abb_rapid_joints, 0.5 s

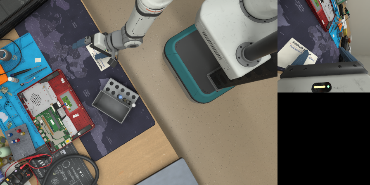R joints -74 55 110 10 -42 100, 266 632 63, 34 76 -55, 43 40 81, 108. Torso joints 519. Camera -31 573 933, 6 -4 -100, -52 -85 0
MoveAbsJ [-74.2,55.4,110.0,10.2,-42.1,100.5], vmax, fine, tool0;
g_MoveTo 108.0;
Set_torso [518.7];

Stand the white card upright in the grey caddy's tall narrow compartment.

MoveAbsJ [-72.7,54.0,117.1,7.8,-46.9,101.5], vmax, fine, tool0;
g_MoveTo 110.0;
